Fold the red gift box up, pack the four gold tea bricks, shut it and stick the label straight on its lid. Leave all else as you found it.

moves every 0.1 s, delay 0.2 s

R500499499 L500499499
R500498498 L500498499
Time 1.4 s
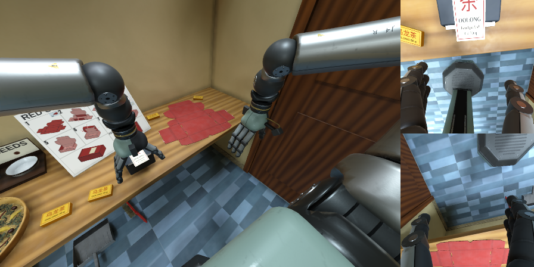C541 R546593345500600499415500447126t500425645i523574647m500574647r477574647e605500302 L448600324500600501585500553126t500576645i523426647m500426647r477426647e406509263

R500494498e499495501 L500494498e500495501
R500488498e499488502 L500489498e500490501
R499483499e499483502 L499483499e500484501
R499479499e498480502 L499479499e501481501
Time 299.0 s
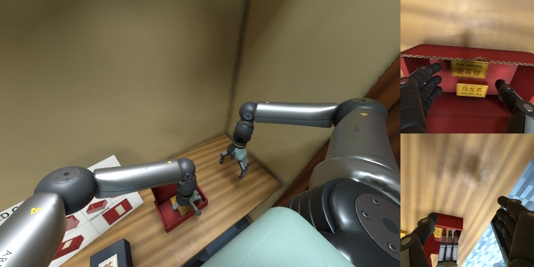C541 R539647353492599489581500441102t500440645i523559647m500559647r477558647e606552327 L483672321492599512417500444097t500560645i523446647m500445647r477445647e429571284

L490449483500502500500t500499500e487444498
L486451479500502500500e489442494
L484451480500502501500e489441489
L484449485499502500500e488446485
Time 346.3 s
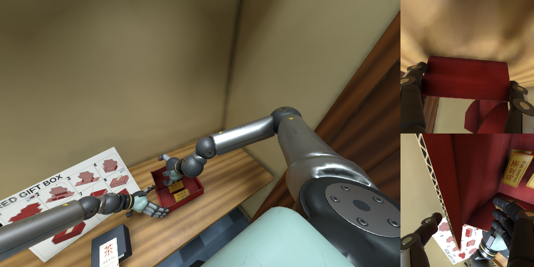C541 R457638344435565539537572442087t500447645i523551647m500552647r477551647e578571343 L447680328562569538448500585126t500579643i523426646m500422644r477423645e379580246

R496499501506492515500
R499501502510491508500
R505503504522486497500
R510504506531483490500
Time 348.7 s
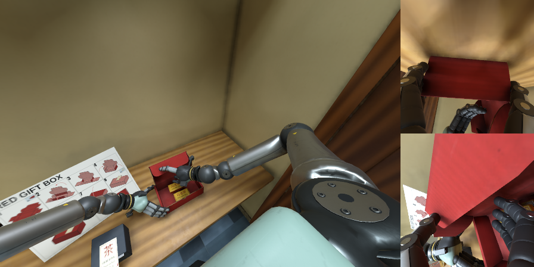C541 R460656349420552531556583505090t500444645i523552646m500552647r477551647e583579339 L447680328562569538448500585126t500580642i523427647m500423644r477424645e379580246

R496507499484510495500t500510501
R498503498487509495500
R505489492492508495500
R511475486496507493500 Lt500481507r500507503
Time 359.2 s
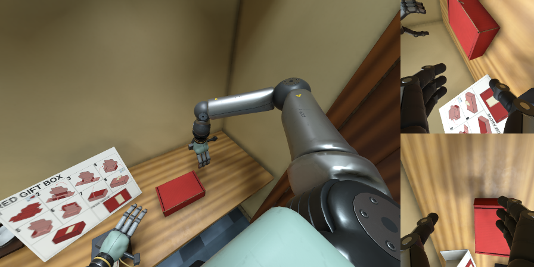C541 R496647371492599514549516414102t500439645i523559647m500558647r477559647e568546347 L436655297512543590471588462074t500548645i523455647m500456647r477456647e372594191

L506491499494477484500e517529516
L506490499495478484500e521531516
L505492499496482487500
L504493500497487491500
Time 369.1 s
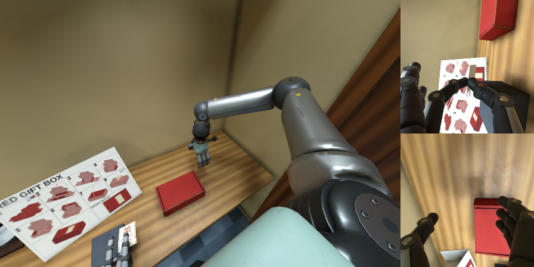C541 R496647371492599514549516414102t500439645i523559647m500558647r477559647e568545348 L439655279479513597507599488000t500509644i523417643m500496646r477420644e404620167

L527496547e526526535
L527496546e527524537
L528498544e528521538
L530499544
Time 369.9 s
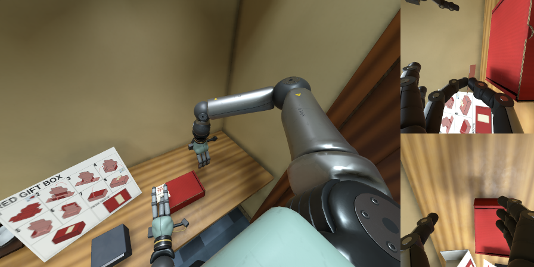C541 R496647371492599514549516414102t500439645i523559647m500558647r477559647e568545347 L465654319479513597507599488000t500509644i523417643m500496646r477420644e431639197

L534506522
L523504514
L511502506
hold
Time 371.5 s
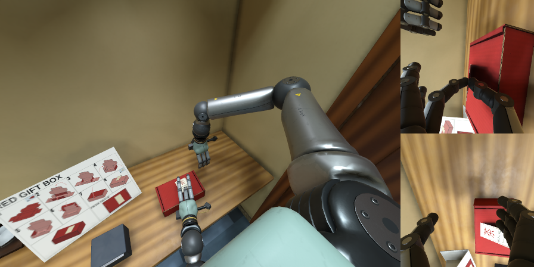C541 R496647371492599514549516414102t500439645i523559647m500558647r477559647e567545347 L483666331482536592518593467000t500509644i523417643m500496646r477420644e448641207

L500501498495500498500
L500499499
hold
hold
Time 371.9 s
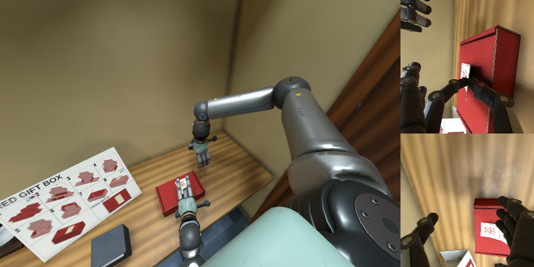C541 R496647371492599514549516414102t500439645i523559647m500558647r477559647e567545347 L483667330484545588522588459000t500509644i523417643m500496646r477420644e448641207

hold
hold
L499499498
hold
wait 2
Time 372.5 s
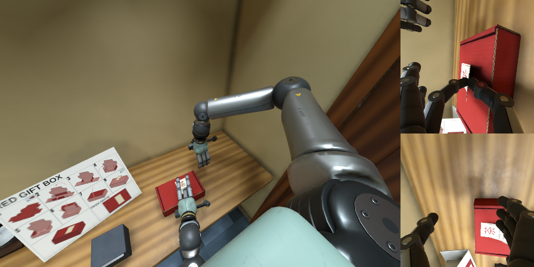C541 R496647371492599514549516414102t500439645i523559647m500558647r477559647e567545347 L483667330484545588522588459000t500509644i523417643m500496646r477420644e448641207

R490504495t500503500i500497500m500497500r500496500
R479509491t500507500i500493500m500494500r500493500
R467515486t500510500i500490500m500491500r500490500
R458518483501501500500t500510500i500489500m500489500r500489500
R454520482t500508500i500495500m500496500r500495500
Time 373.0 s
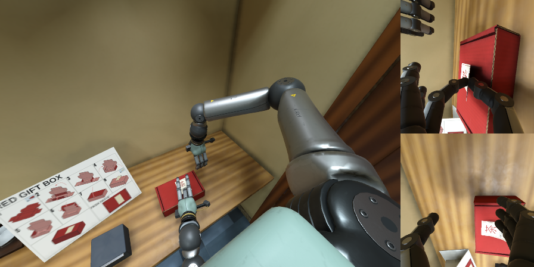C541 R490650369492599514549516414094t500443645i523555647m500555647r477554646e559547349 L483667330484545588522588459000t500509644i523417643m500496646r477420644e448641207

R455520482t500506500i500495500m500496500r500496500e452513501
R465518484t500498500i500498500r500497500 L500499499
R476516487500501500500t500509500i500491500m500491500r500491500
R489516489t500498499i500499500m500498500r500499500
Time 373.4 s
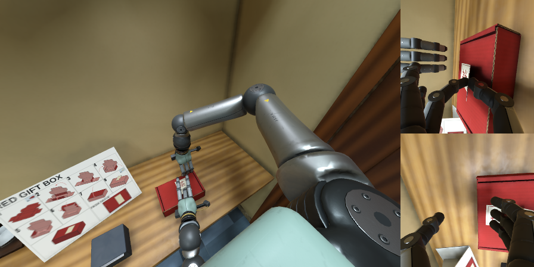C541 R473658362492599514548516414080t500451645i523547647m500548647r477547646e544552350 L483667330484545588522588459000t500509644i523417643m500496646r477420644e449641207

R499515491t500502499
R502509494
Rt500501500
hold
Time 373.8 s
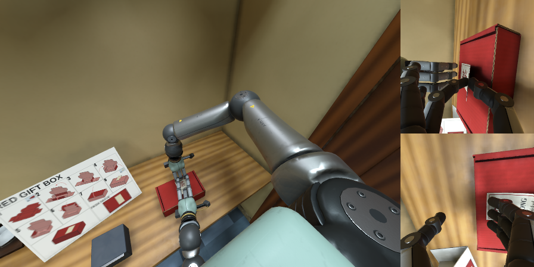C541 R467665358493599514547516413074t500452645i523544647m500544647r477543646e536557349 L483667330484545588522588459000t500509644i523417643m500496646r477420644e449641207

hold
L500501499i500501500m500512495r500501500
L500503499e496500503
L500504499
L499503499i500503501m500512494r500502500
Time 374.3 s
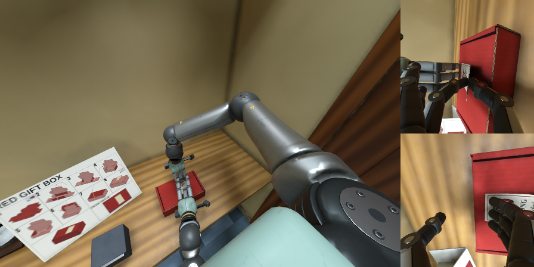C541 R468666357493599514547516413074t500453645i523545647m500545647r477545646e536557349 L483668330484545588522588459000t500509644i523417643m500496646r477420645e449641207

L499503498500500499500
L500503498i500504501
L500499499500500500500
hold
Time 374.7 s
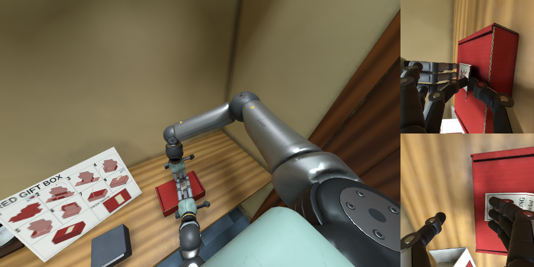C541 R468666357493599514547516413074t500453645i523545647m500545647r477545646e536557349 L483669330485545588523588459000t500509644i523421644m500496647r477423645e448640207

hold
hold
hold
hold
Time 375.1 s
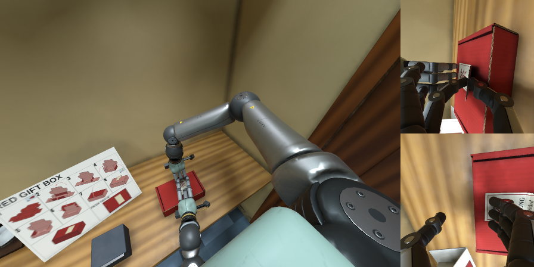C541 R468666357493599514547516413074t500453645i523545647m500545647r477545646e536557349 L483669330485545588523588459000t500509644i523423645m500496647r477423645e448641207

R500502499
R500505500501500501500
R500507500
R500506499
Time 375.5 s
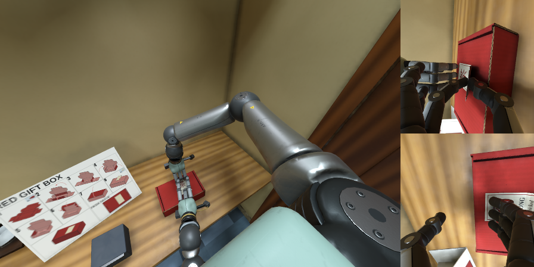C541 R468667358492599515547516414074t500453645i523545647m500545647r477545646e537558349 L483669330485545588523588459000t500509644i523423645m500496647r477423645e448640207

R499505499 L499499498
R499505499
hold
hold
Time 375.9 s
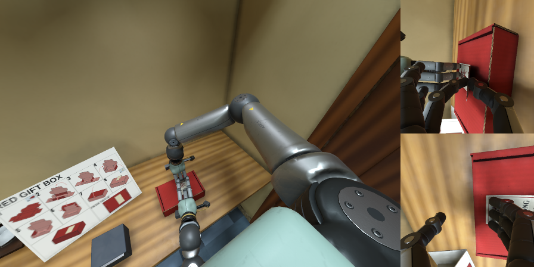C541 R467669358492599515547517414074t500453645i523545646m500545646r477545646e536559349 L483669330485545588523588459000t500509644i523423645m500496647r477423645e447641208

hold
Rr500501501 L500499499t500496498m500507497
Lt500501500m500501500
Rm500501501 Lm500499500
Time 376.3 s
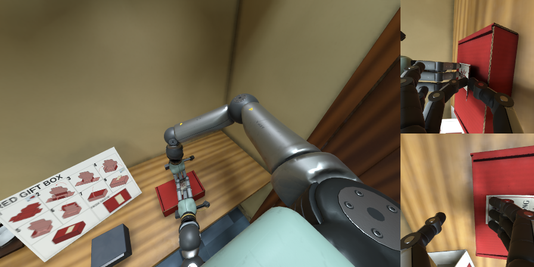C541 R467669358492599514548516414074t500453645i523545646m500545646r477545646e536559349 L483669330485545588523588459000t500509644i523423645m500496647r477423645e447641208

Rr500502501
Ri500501501 Lt500501500m500499500
Lt500502500i500498499m500498500r500498499
Lt500506500i500495498m500494499r500495498
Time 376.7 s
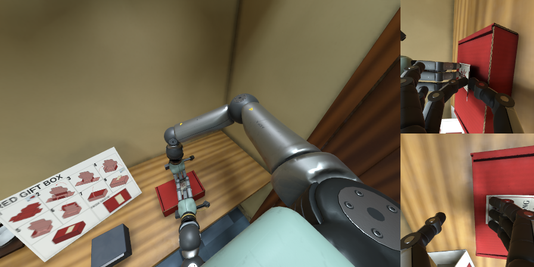C541 R467669358492599514548516414074t500453645i523545646m500545647r477545647e536559349 L483669330485545588523588459000t500510644i523423645m500494647r477423645e447641208

Ri500501500 Lt500512500i500486493m500490499r500485493
Rm500501500 Lt500515501i500486492m500490500r500485492
Rr500502500 Lt500515501i500484490r500484490
Lt500515501i500487491r500489492
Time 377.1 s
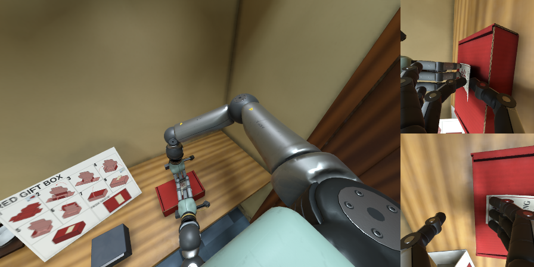C541 R467669358492599514548516414075t500453645i523545647m500545647r477545647e536559349 L483668331485544588523589459007t500513643i523414641m500488646r477413641e447641208

Lt500514502i500491493r500491493
Lt500514502i500495496
Lt500514503
L500504496t500514503
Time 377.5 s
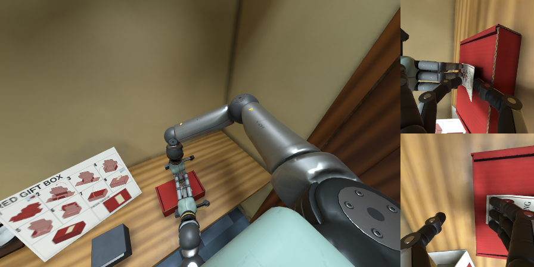C541 R467669358492599514548516414075t500453645i523545647m500545646r477545646e536559349 L483668331485544588523588459017t500518643i523400631m500483647r477400632e448641208

L501504494t500514503r500499499
L501504493
L501504491t500512502
L502503489
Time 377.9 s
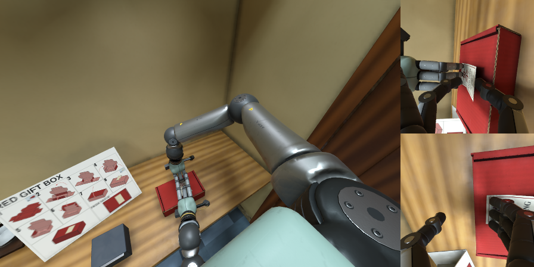C541 R467669358492599514548516414075t500453645i523546646m500545646r477545646e536559349 L483667331485544588523588459021t500522644i523398629m500483647r477398630e448641208

L502503487r500498498
Ri500499501 L503502485
Rm500499501 L503500485t500509501
Rr500500501 L503498484t500508501
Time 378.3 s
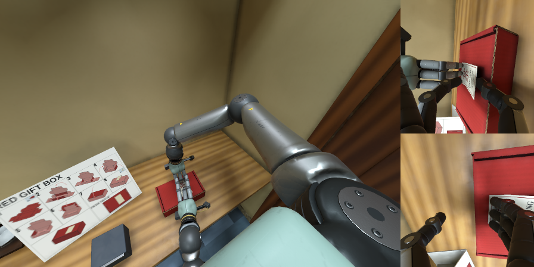C541 R467669358492599514548516413076t500453645i523546646m500546646r477546646e536559349 L484667328485544588523588459023t500524645i523398629m500483647r477399631e448641206

Ri500499500 L503495482t500506501
Rm500499500 L502494486
Ri500499500r500500501 L501496493t500494500
Lt500490499
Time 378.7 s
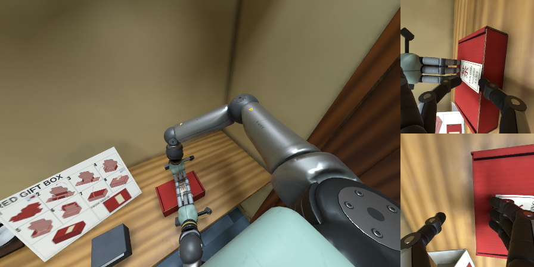C541 R467669358492599514548516413075t500453645i523546647m500546647r477546646e536559349 L485665321485545588523588459029t500530646i523398629m500483647r477399631e448641201

Lt500489499
Rr500499501
hold
hold
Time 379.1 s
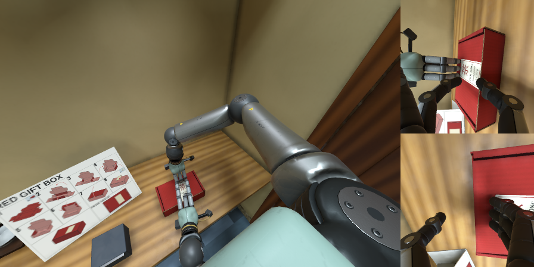C541 R467669358492599513547516413075t500453645i523545647m500546647r477546647e536559349 L485665320485545588523588459022t500523646i523398629m500483647r477399631e448641200

Ri500499500m500499500
L500499500
hold
L500500500
hold
R501505499r500498501 L499499498t500501500m500499500
R505505493 L493498494t500505500m500495500
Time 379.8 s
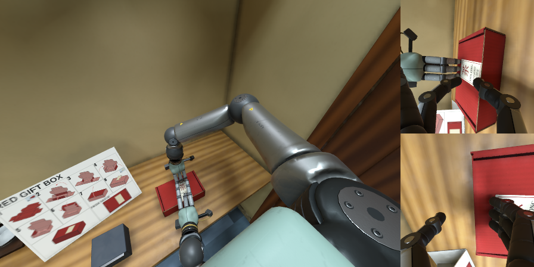C541 R467669358492599513548516413075t500453645i523545647m500545647r477546647e536559349 L485665321485545588523588459018t500519645i523398629m500483647r477399631e448641201

R509505485i500499500 L484497488t500508500m500492500
R512505479 L474495481t500511500m500489500e472498484
R513505476m500504500r500504501 L467493474t500512500m500488500e463495478
R513505475i500504500m500506500r500506501 L463493472500501500500t500512500m500489500
